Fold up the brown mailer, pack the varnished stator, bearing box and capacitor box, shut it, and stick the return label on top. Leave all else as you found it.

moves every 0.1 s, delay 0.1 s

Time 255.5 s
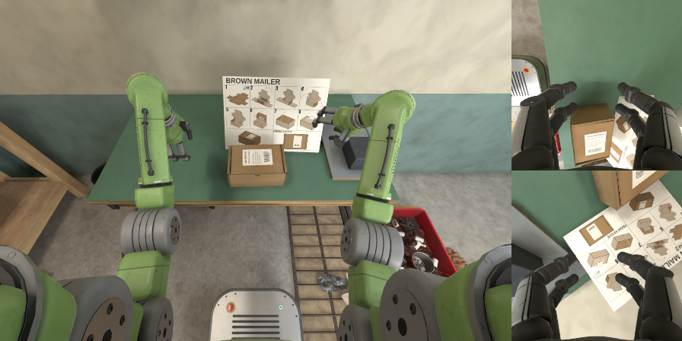C554 R562622384474576559418450528060t519463647i518538646m482537646r482462646e561610280 L440629368499597524497476597059t519538646i518462646m482462647r482539647e447606286 E500554

hold
hold
hold
hold
hold
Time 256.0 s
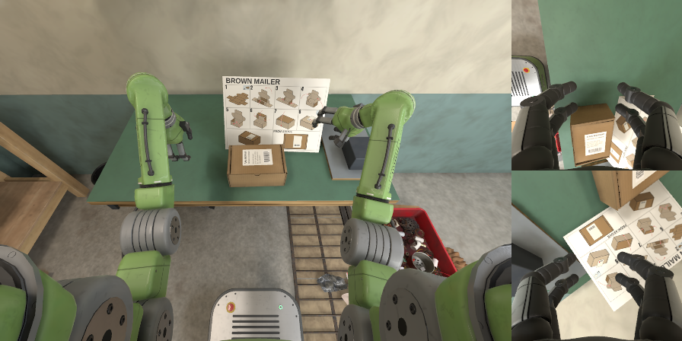C554 R562622384474576559418450528060t519463647i518538646m482537646r482462646e561610280 L440629368499597524497476597059t519538646i518462646m482462647r482539647e447606286 E500554

done
